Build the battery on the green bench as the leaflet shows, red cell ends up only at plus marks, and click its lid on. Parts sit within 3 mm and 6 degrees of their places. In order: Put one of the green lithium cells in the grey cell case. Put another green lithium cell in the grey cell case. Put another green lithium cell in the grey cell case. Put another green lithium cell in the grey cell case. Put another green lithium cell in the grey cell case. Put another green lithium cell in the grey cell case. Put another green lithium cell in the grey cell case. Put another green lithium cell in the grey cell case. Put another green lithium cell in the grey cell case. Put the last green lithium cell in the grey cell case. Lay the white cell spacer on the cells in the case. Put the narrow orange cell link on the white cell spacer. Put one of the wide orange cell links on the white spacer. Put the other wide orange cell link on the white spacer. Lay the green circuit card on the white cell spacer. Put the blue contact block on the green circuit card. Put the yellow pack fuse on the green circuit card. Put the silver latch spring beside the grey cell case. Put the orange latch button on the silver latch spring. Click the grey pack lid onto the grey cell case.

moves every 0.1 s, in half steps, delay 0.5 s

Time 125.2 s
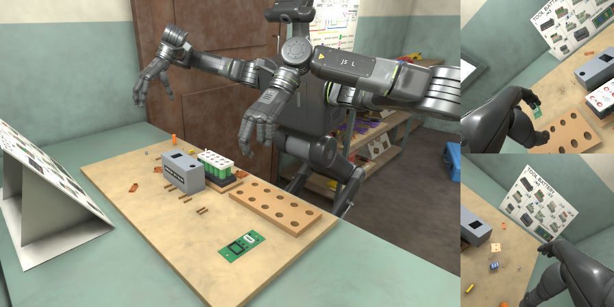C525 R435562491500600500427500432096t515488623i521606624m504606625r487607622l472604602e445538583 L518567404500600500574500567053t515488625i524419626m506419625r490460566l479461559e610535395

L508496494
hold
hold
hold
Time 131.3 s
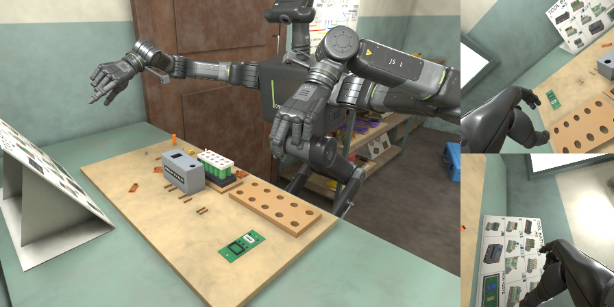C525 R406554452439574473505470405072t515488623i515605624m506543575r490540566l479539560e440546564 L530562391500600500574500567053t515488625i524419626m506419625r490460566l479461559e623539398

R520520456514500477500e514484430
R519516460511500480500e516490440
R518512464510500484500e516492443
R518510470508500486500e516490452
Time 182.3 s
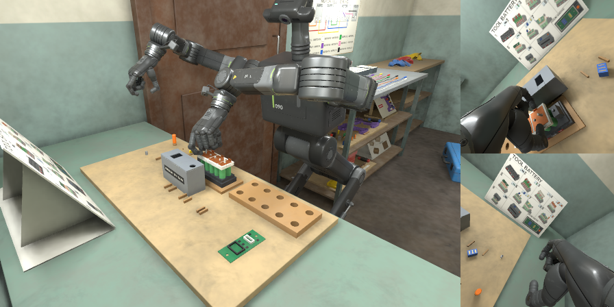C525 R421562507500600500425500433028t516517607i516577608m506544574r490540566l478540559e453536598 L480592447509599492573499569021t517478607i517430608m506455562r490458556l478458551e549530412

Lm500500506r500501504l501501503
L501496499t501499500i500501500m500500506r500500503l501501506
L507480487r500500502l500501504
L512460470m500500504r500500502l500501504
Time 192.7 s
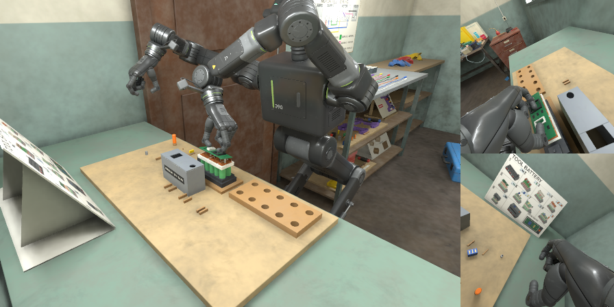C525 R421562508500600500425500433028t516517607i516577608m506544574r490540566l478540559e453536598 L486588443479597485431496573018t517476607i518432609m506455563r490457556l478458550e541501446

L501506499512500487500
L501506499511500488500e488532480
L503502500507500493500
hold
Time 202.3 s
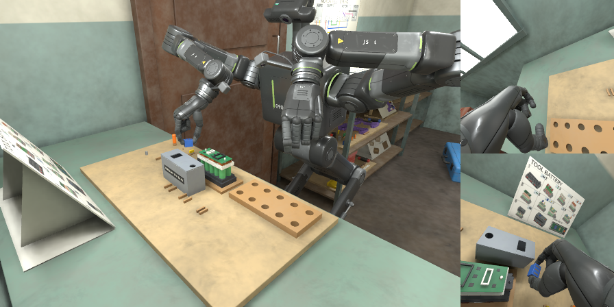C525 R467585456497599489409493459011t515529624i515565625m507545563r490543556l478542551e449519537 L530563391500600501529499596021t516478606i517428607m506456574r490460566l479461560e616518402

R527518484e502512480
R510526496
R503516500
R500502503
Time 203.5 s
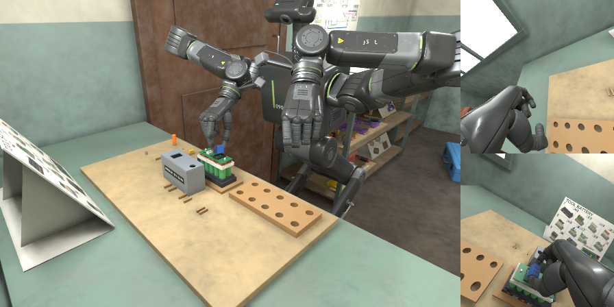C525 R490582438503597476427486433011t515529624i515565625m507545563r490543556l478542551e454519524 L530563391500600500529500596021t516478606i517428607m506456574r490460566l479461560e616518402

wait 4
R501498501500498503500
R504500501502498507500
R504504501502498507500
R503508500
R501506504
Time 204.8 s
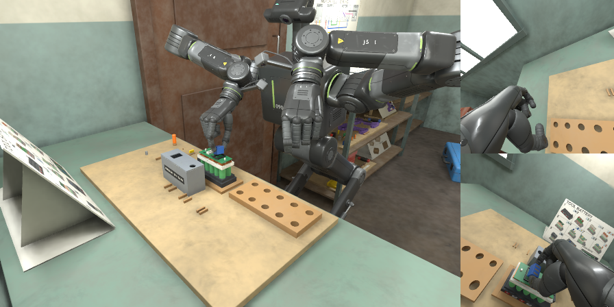C525 R490583438500597477429484432011t515529624i515565625m507545563r490543556l478542551e455519522 L530563391500600500529500596021t516478606i517428607m506456574r490460566l479461560e616518402

R503502489537502511500
R501504493530502506500
R501504499513500498500
R499504504500500497500
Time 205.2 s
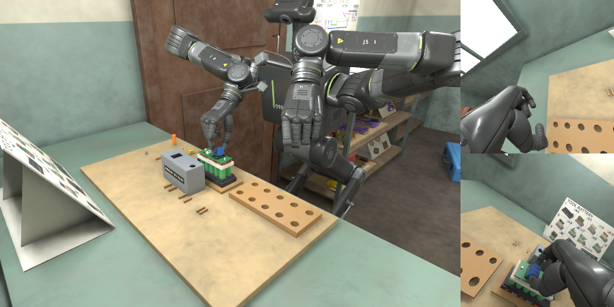C525 R490584439498599483429487431011t515529624i515565625m507545563r490543556l478542551e456518520 L530563391500600500529500596021t516478606i517428607m506456574r490460566l479461560e616518402

Re500496503
hold
hold
hold
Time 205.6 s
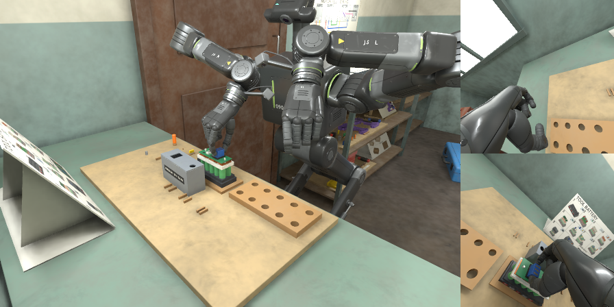C525 R490585437494600503428498430011t515529624i515565625m507545563r490543556l478542551e461517513 L530563390500600501529499596021t516478606i517428607m506456574r490460566l479461560e616518402

Rt501508498i501492498
Rt500503500i500497500
Rt500499500i500501500
Rt500499500i500501500
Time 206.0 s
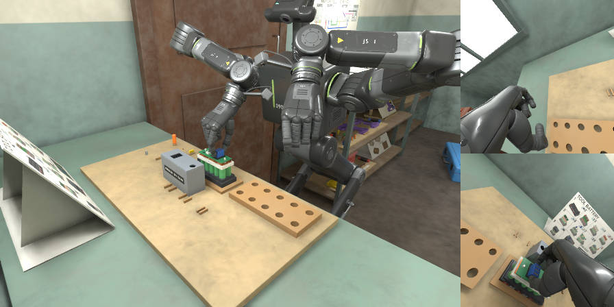C525 R490585438495600501428497430011t515529624i515565625m507545563r490543556l478542551e461516514 L530563391500600500529500596021t516478606i517428607m506456574r490460566l479461560e616518402

Rt500498500i500502500
Rt500498500i500502500
Rt500498500
Rt500498500m500499502r500499502l500500502
Rt501498500i500501500m500499506r500498504
Rt501498500i500501500m500498507r500497505l501498505
R500492503t501501500i500499500m500500509r500498508l501498507
R499466507t501506499i501494499m500500505r500499506l501498505
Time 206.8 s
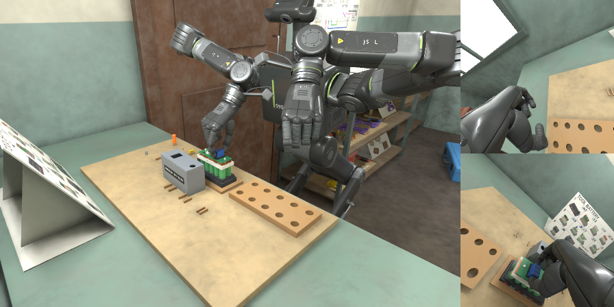C525 R490585438495600501428497430015t514526624i515569625m507545563r490543556l478542551e461516514 L530563391500600501529500596021t516478606i517428607m506456574r490460566l479461560e616518402

R492444517t500501500i500499500m500501504r500500504l500499503
R474462547500504497500t500502500i500497500
R456498577500506497500t500497501i500502501r500500501e460498573
R445524594500506497500i500501500e454508586
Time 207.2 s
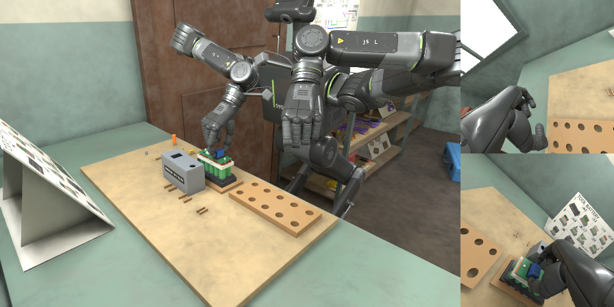C525 R490585438495600501428497430017t515524624i515570625m507543570r490540562l479540556e461516514 L530563391500600500529500596021t516478606i517428607m506456574r490460566l479461560e616518402

R444528596500506497500e454516591
R447530596499506496500e459522594
R447532596500506497500
R447530596500506497500
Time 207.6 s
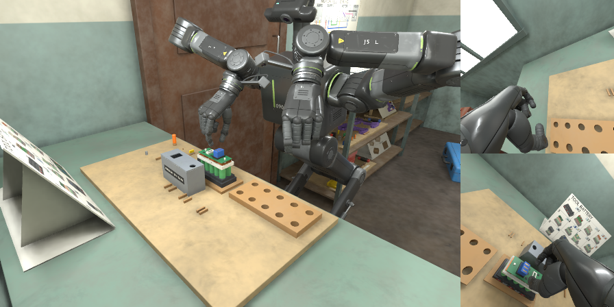C525 R486579446496600501427498432013t515527624i515567625m507544574r490540566l478539559e457514523 L530563391500600501529499596021t516478606i517428607m506456574r490460566l479461560e616518402

R445532594500508497500
R448532589499508499500e482538608
R456534577499506499500
R473538551
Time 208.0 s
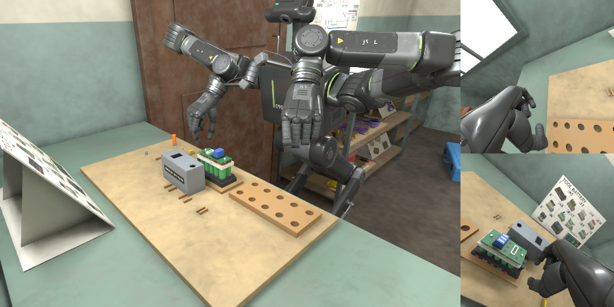C525 R474585465498600500424499435016t515525624i515568625m507544574r490540566l478539559e448518543 L530563391500600501529500596021t516478606i517428607m506456574r490460566l479461560e616518402

R488542527
R496530510
hold
hold
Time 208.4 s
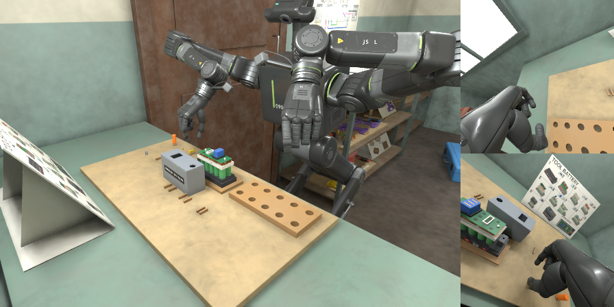C525 R464592482500600499421499439016t515525624i515568625m507544574r490540566l478539559e444526565 L530563391500600501529500596021t516478606i517428607m506456574r490460566l479461560e616518402

hold
hold
hold
R503498500
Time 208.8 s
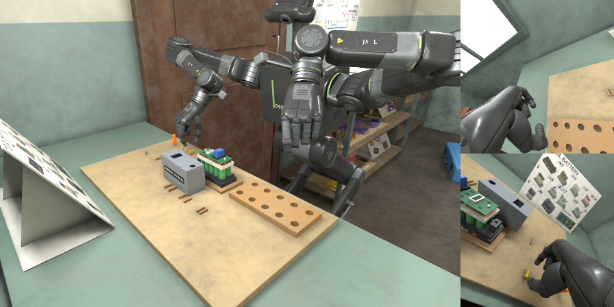C525 R462598485500600499421500439016t515525624i515568625m507544574r490540566l478539559e443530568 L530563391500600500529500596021t516478606i517428607m506456574r490460566l479461560e616518402

hold
hold
hold
hold
hold
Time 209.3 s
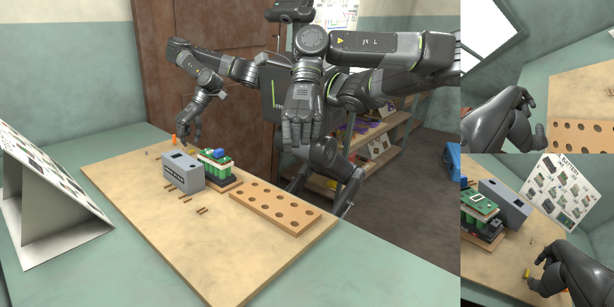C525 R462598485500600500421500439016t515525624i515568625m507544574r490540566l478539559e443530568 L530563391500600500529500596021t516478606i517428607m506456574r490460566l479461560e616518402

hold
R500510500500492500500
R500524500500484500500
R501536501
R501536501
R501522501500498500500e498506493
R501508501
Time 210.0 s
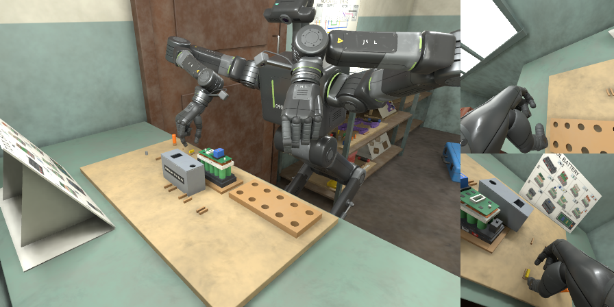C525 R462598485500600500421500438016t515525624i515568625m507544574r490540566l478539559e443530568 L530563391500600500529500596021t516478606i517428607m506456574r490460566l479461560e616518402

hold
Rt500503500i500498500
Rt500506500i500496500
Ri500496500
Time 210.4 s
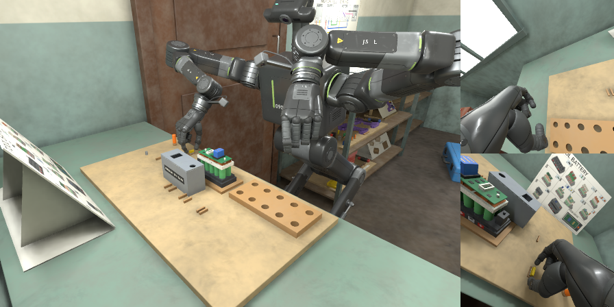C525 R462606485500600500426500433016t515525624i515568625m507544574r490540566l478539559e442534568 L530563391500600500529500596021t516478606i517428607m506456574r490460566l479461560e616518402

Rt500505500i500496500
Rt500504500i500496500
Rt499504500i500496500
Rt500501500i500499500
Rt501506498i501494498m500500499r500500499
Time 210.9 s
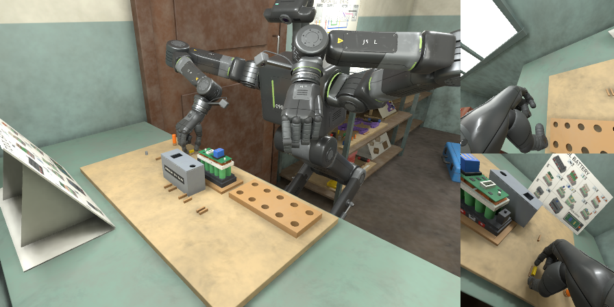C525 R463606485500600500426500433011t515529624i515566625m507544574r490540566l478539559e442534568 L530563391500600500529500596021t516478606i517428607m506456574r490460566l479461560e616518402

Rt501512496i502489496m500500497r500500497l501501498
Rt501515495i502486495
Ri502487496m500500497r500500497l501501497
Ri502487496m500500497r500500497
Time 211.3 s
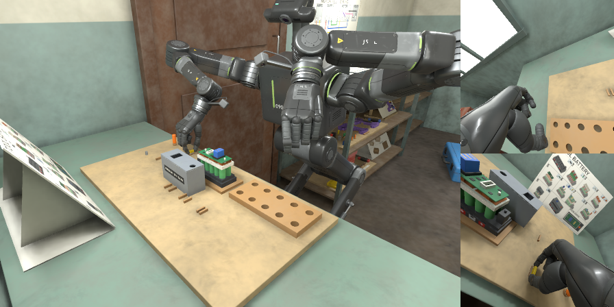C525 R463606485500600500426500433007t515532625i515563626m507544574r490540566l478539559e442534568 L530563391500600500529500596021t516478606i517428607m506456574r490460566l479461560e616518402

Rm500500497l500500498
Rm500500497r500500497l500500498
hold
Rm500500497r500501497l500501498
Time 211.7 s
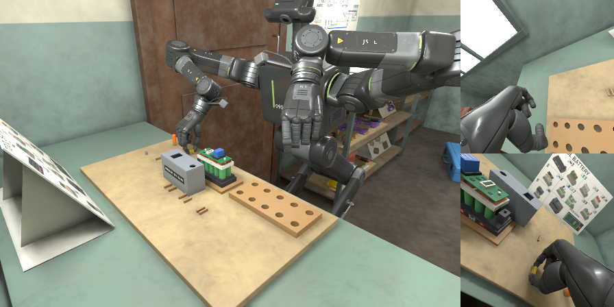C525 R463606485500600500426500433005t515533624i516562625m507544572r490540563l479540557e442534568 L530563391500600500529500596021t516478606i517428607m506456574r490460566l479461560e616518402

R503480497499500499500
R505450489499500496500m500500497r500501498l500501498
R516430466496502490500
R530432437490500482500m500501498r500501498l500501498
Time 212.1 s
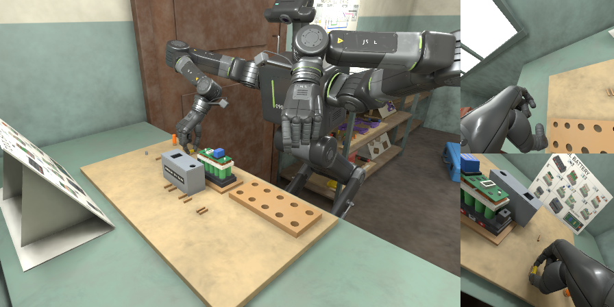C525 R463606485500600500426500433005t515533624i516562625m507544568r490540560l479540554e442534568 L530563391500600500529500596021t516478606i517428607m506456574r490460566l479461560e616518402

R541442417485500475500e505468449
R543446409485500472500
R543446409485500472500t502513496m500500499r499502499
R545448410484500471500
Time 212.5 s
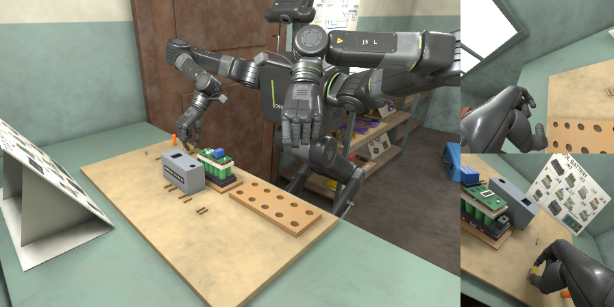C525 R464598482503600498426501433005t515533624i516562625m507544565r490541558l478541552e443530567 L530563391500600500529500596021t516478606i517428607m506456574r490460566l479461560e616518402

R542450413482500472500
R538456420485500475500e507494446
R530476437488500480500
R519506463
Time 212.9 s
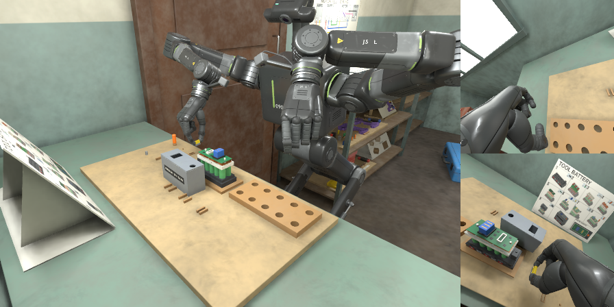C525 R473587464521597489427509433005t515533624i516562625m507545563r490542556l478542551e444525556 L530563391500600500529500596021t516478606i517428607m506456574r490460566l479461560e616518402

R508524489496500496500
hold
R500504503
hold
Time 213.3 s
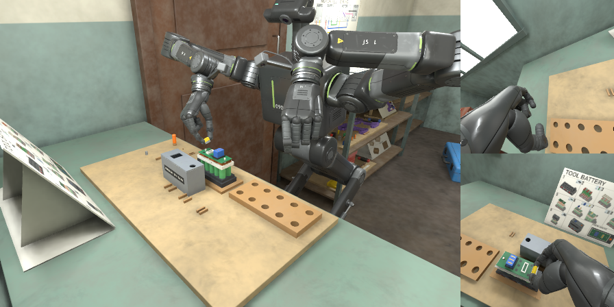C525 R481579447538591481429515432005t516533624i516562625m507545563r490543556l478542551e445525545 L530563391500600500529500596021t516478606i517428607m506456574r490460566l479461560e616519402

hold
hold
hold
hold
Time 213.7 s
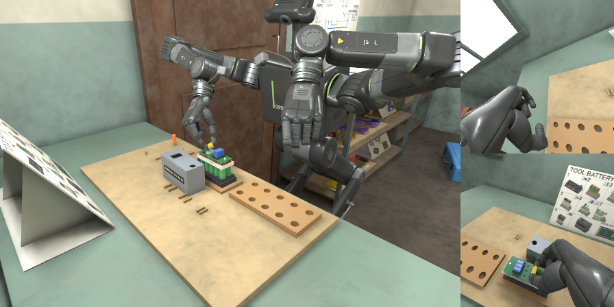C525 R482582445539590479429515431005t516533624i516562625m507545563r490543556l478542551e445527543 L530563391500600500529500596021t516478606i517428607m506456574r490460566l479461560e616519402

hold
R500498503
R499500504499504499500
R497504506497506497500
R497508506
R499508504
R496504501
R493500502500500503500
R497498500506500511500
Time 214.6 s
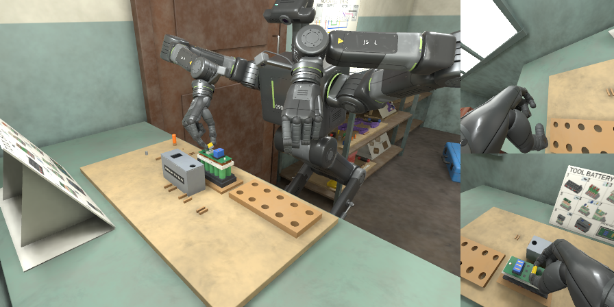C525 R482583445540589478428515432005t516533624i516562625m507545563r490543556l478542551e444527543 L530563391500600500529500596021t516478606i517428607m506456574r490460566l479461560e616519402

R504498499512498522500
R508498497513498529500
R508498497515498531500
R510498498513498529500e529460456
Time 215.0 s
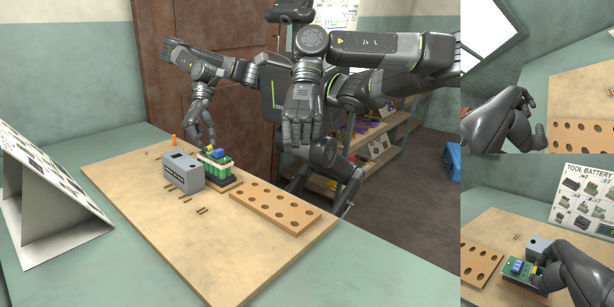C525 R481584445540589477427515433005t516533624i516562625m507545563r490543556l478542551e444528544 L530563391500600500529500596021t516478606i517428607m506456574r490460566l479461560e616519402

R508496497513498529500
R507496498515498531500
R508500500515498528500
R508504500510498518500
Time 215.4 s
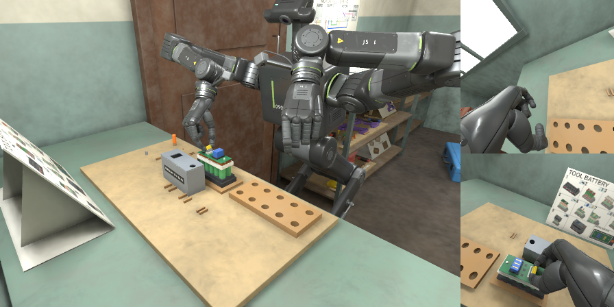C525 R481584445526595484426509433005t516533624i516562625m507545563r490543556l478542551e448523536 L530563391500600500529500596021t516478606i517428607m506456574r490460566l479461560e616519402

R504508501
hold
hold
hold
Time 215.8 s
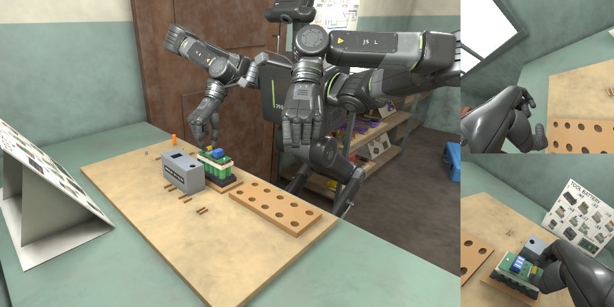C525 R482584445506600495426500433005t516533624i516562625m507545563r490543556l478542551e454516527 L530563391500600500529500596021t516478606i517428607m506456574r490460566l479461560e616518402

hold
Rt501510497i501490497
Rt500503499i500496499
Rt500499500i500501500
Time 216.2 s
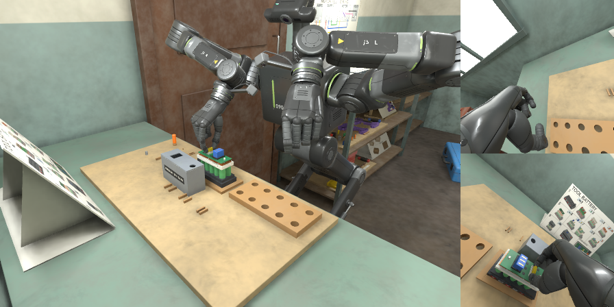C525 R483586445500600498427499432005t516533624i516562625m507545563r490543556l478542551e455515525 L530563391500600501529500596021t516478606i517428607m506456574r490460566l479461560e616518402

Rt500499500
Rt500499500i500502500
Rt500498500i500502500
Rt500497500i500503500
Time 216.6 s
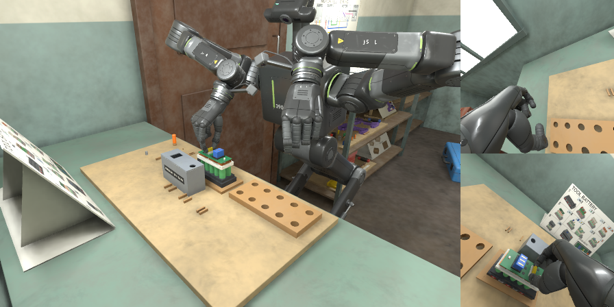C525 R483586445500600498427499432005t516533624i516562625m507545563r490543556l478542551e455515525 L530563391500600500529500596021t516478606i517428607m506456574r490460566l479461560e616518402

Rt500497500i500502500
hold
Rt500498500m500499503r500499502l500499501
R500494503t500501500i500498500m499499512r500497510l501497509
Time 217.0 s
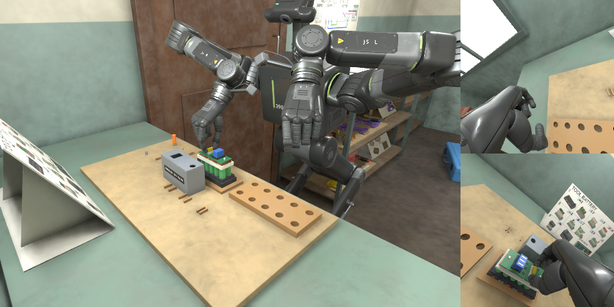C525 R483586445500600498427499432009t516531624i515564625m507545563r490543556l478542551e455515525 L530563391500600500529500596021t516478606i517428607m506456574r490460566l479461560e616518402

R492470509t500505499i500497499m499499511l501497508
R478448517t500502500i500498500
R448462536t500504499i500497499e481490563
R422496555499500501500t500507498i501493498m500500498r500500498l500501499e468512580
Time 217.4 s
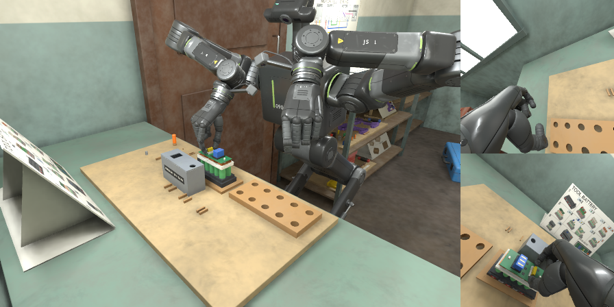C525 R483586445500600498427499432013t515528624i515566625m507545563r490543556l478542551e455515525 L530563391500600501529500596021t516478606i517428607m506456574r490460566l479461560e616518402

R405520564t499500500i500499500m500500501r500500501l500500501e459528594
R401524566t500503499i500497499m500500499r500500499l500500499e464534595
R402524564500500503500t501507498i501493498m500500497r500501497l501500498e471536594
R406524563t500496501i499503501m500500501r500500501l501500501e478536592
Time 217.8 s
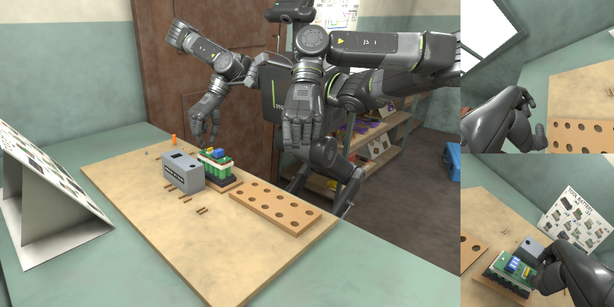C525 R478579448500600498427498432008t515530624i516564625m506543574r490540565l479539559e454513532 L530563391500600501529500596021t516478606i517428607m506456574r490460566l479461560e616518402

R408524564500500503500e483540592
R405524564500500503500m500500502r500500502l500500502e490538588
R404524566m500500501r500500501
R405522564500500503500
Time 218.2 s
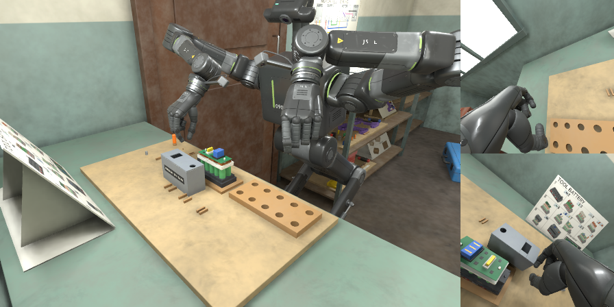C525 R458584460499600497427497432001t515535623i516559623m506543572r490540564l478539558e447520551 L530563391500600500529500596021t516478606i517428607m506456574r490460566l479461560e616518402

R409524560
R420526554499500501500
R446534536499500501500e503524531
R473540519
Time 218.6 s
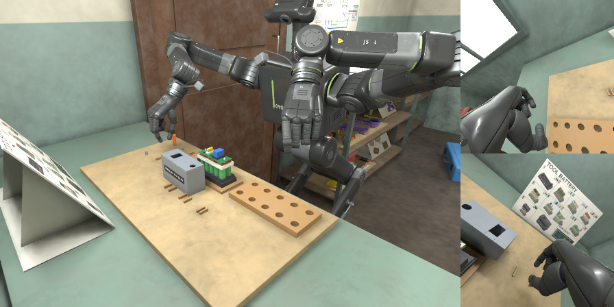C525 R439589473498600497427496432009t515530624i515564625m506543574r490540566l479539560e444528569 L530563391500600500529500596021t516478606i517428607m506456574r490460566l479461560e616518402

R494528506
R500512503
hold
hold
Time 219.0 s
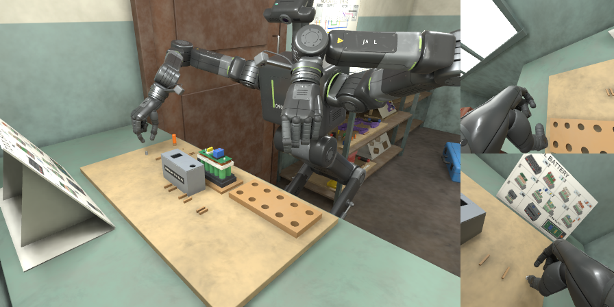C525 R424594483497600497427496432009t515529624i515564625m506543574r490540566l479539560e445534579 L530563391500600500529500596021t516478606i517428607m506456574r490460566l479461560e616518402

hold
hold
hold
R503514500
